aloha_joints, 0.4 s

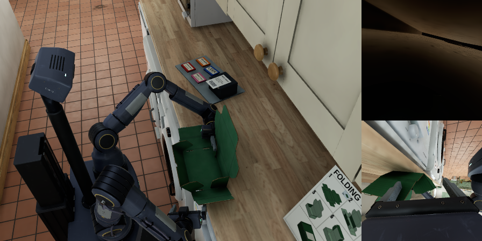R joints -7 12 -44 128 57 66 23, 360 -198 51, 34 80 -50, -94 27 -20, 108. L joints 18 57 14 74 52 82 61, 548 61 54, -12 -99 -5, 98 -11 -14, 10. Torso joints 472. Base. Camera 233 -860 1164, 12 71 -69, 98 -21 -5
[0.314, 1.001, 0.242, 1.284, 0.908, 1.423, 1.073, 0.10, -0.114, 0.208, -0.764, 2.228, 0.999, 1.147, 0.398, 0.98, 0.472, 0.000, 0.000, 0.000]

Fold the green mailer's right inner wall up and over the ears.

[0.327, 0.975, 0.256, 1.331, 0.901, 1.383, 0.959, 0.00, -0.193, 0.160, -0.636, 2.391, 1.346, 0.989, 0.085, 0.98, 0.472, 0.000, 0.000, 0.000]
